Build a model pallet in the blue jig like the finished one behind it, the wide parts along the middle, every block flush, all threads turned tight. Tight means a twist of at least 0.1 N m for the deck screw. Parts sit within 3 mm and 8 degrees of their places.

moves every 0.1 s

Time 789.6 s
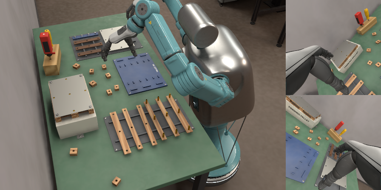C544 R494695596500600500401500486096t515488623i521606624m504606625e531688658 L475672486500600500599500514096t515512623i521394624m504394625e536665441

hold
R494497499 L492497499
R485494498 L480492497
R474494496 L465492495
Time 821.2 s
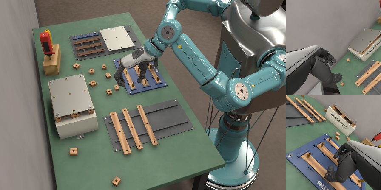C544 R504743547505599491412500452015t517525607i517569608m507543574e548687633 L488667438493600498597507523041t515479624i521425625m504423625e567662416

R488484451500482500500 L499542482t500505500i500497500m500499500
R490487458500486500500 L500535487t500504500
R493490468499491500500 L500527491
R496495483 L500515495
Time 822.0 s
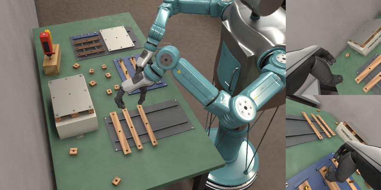C544 R500737528507599492425500434015t517525607i517568608m507543574e537686618 L487683432493600498597507524047t515484624i521422625m504422625e572672410

hold
Rt500497505i499505507m499500506
Rt501487514i500517516m498506524
Rt500475517i501530516m498529544
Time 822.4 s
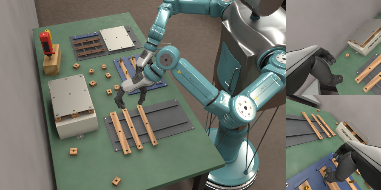C544 R500737528506599492425499434030t518517617i517582621m504544590e537686618 L487683432493600498597507524047t515484624i521422625m504422625e572672410

Rt500470512i504529508m500551544
Rt500476503i502512501m501557527
Rt498487499i502505499m499538507
Rt498494498m499518499
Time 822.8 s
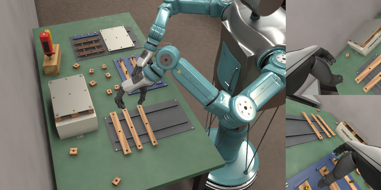C544 R500737528506599492425499434096t517489624i521605624m505602626e537686618 L487683432493600498597507524047t515484624i521422625m504422625e572672410

hold
hold
hold
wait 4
B503501495
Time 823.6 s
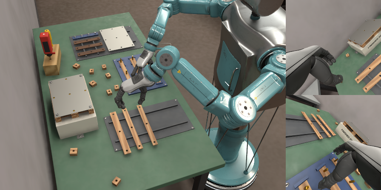C544 R500737528506599492425499434096t516488623i521606624m504606625e537686618 L487683432493600498597507524047t515484624i521422625m504422625e572672410

B512503481
B522506463
R498502500500500499500 B532509449
B537511440
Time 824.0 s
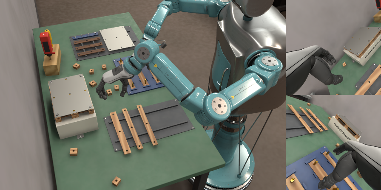C544 R491737539506599491417500444096t516488623i521606624m504606625e539686623 L467683445493600499599507512047t515484624i521422625m504422625e553672412

R499500500 B539511438
B536510441
B530508451
B520505466
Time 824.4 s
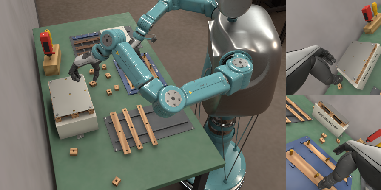C544 R481737556505599490409500458096t516488623i521606624m504606625e542686631 L441684467493600500600507496047t515484624i521422625m504422625e519672421

B509502485
hold
hold
hold
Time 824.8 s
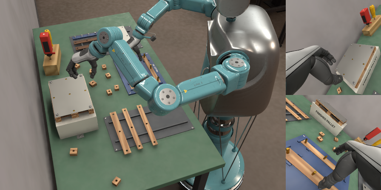C544 R481737558504599490409500460096t516488623i521606624m504606625e543686632 L440683469493600500600507495047t515484624i521422625m504422625e514672423

hold
hold
hold
hold
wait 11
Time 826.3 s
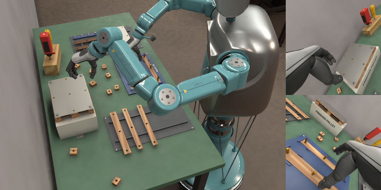C544 R481737558504599490409500460096t516488623i521606624m504606625e543686632 L440683469493600500600507495047t515484624i521422625m504422625e514672423

R497500494t500510502i500497501m500496500 L498505494
R493500488t500516502i500492501m500491500 L496510488
R490500482501500500500t500517501i500489501m500488500 L494515482500499499500
R488500479t500513500i500488500m500488500 L492517479
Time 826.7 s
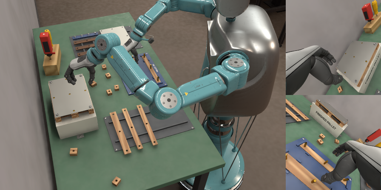C544 R478737552504599491409500459076t516504624i521595626m504596625e540687628 L438688464494600500600506495047t515484624i521422625m504422625e515674421

R486500476502500501500t499512500i500489500m500488500 L491520476500499499500
R485500474502500502500t499513500i500489500m500488500 L491522473
R484501471502500501500t500507500i500488500m500488500 L490524472500498499500
R483501470502500501500t500504500i500489500m500488500 L490525472
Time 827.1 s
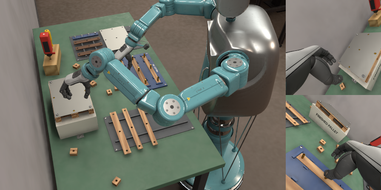C544 R471737541503600494409501459049t515516624i521581626m504581625e532688618 L434697452495600500600505497047t515484624i521422625m504422625e518678417

R482501469502500502500t500502500i500495500m500495500e482498468 L490526472500498499500
R483502470502500502500i500495500m500496500 L490527473500498499500
R483502470502500501500t500499500i500498500m500499500 L491528474500498499500
R483502471502500501500t501504500i500495500m500498500 L491528475500498499500
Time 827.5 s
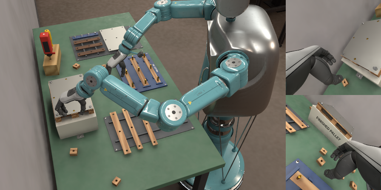C544 R463738528502600497409501459043t515517624i521575626m504575625e525687604 L430709441497600500600503500047t515484624i521422625m504422625e520682414

R485503472502500502500t501500500i500499500m499500500 L492530477
R486504475502500502500t500505500i500497500m500498500 L492531479500499499500
R488505478t499500500i500501500m500499500 L493533480500498499500
R489506481 L494534483500498499500
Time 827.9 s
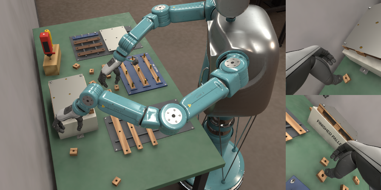C544 R458740518501600499409500459038t515520624i521573626m504574625e521688590 L427723432498600500600502502047t515484624i521422625m504422625e521686414

R491508485501500501500t500499500 L495533486500498499500e500508502
R493509488 L496531488e501507502
R497510493 L497530491
R499510497 L498528494500499499500
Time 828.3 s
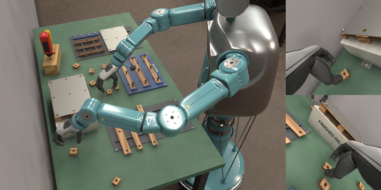C544 R455744514500600500409500459039t515520624i521574626m504574625e521689583 L425736427499600500600501504047t515484624i521422625m504422625e521690416

R500507500 L498524498
L499520499
L500516499
L500512499
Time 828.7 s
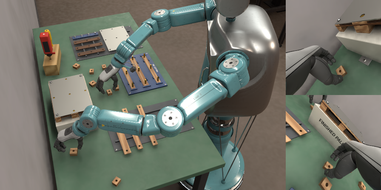C544 R455745514500600500409500459039t515520624i521574626m504574625e521690582 L425744427500600500600500504047t515484624i521422625m504422625e521693418

L500507500
hold
L500500500
hold
R500501500t500503500i500496500m500498500 L500501500t500497500i500502500m500502500
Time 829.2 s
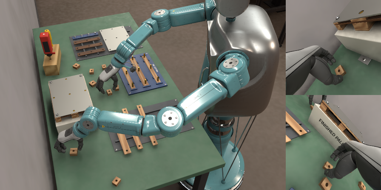C544 R455745514500600500409500459039t515520624i521574626m504574625e521690582 L425745427500600500600500504047t515484624i521422625m504422625e521694418

R500508501500501500500t500505500i500494500m500495500 L501507500t500495500i500504500m500504500
R499514501t500505500i500494500 L503514501i500504500
R499513501500501500500t500505500i500494500m500495500 L502513501t500496500i500504500m500504500
R500507500t500504500i500494500m500495500 L501507500t500497500i500504500m500504500
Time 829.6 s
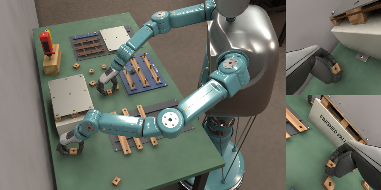C544 R455750514500600500408500461027t515525624i521567626m504568625e521693582 L426750427500600500600500504037t515479624i521427625m504427625e521696418

Rt500504500i500494500m500495500 Lt500497500i500504500m500504500
Rt500504500i500494500m500495500 Lt500497500i500504500m500504500
R500500500t500505500i500494500m500495500 Lt500497500i500504500m500504500
Rt500500499i500499500m500495500 Lt500497500i500504500m500504500
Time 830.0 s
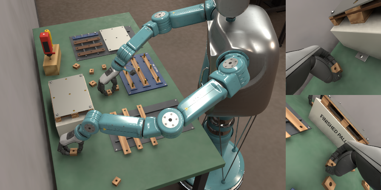C544 R455750514500600500408500461019t515528625i521562626m504562625e522693582 L426750427500600500600500504029t515476624i521432625m504432625e522696418

Rt500502499i500497499m499500500 Lt500497500i500504500m500504500
Rt501507498i500494498m500500499 Lt500501500i500504500m500504500
R500497500t501513497i500491497m500499498e498495501 L500497500t500499500i500501500m500499500
R500493501t501516496i500490496m501496498 L500491500t500493499i500503499m500500499
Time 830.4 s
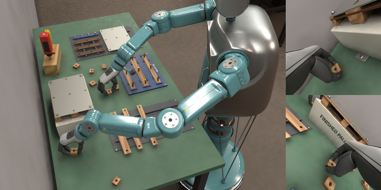C544 R455749514500600500408500461018t515529624i521561626m504562625e521692582 L426749427500600500600500504028t515476624i521434625m504434625e522696418

R501488504i499490497 L500479501500501500500t501487497i500505498m500501499
R502485508m500496499 L502467502500504500500t501486497i500507498m500503499
R503484515 L506454506500507500500i500508498m500505499
R504486521500501499500 L510446510500509500500e504478486
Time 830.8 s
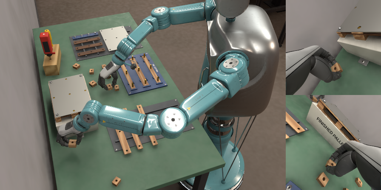C544 R456743519500600500408500461017t515529624i521561626m504562625e521689587 L427733429500600500600500497025t515473624i521434625m504434625e522692415

R505487528 L518444519500511500500
R506488532500501500500 L526449526500512500500
R507490535500501500500 L534460534500513499500
R507491537500501500500e509493534 L539471540501515499500
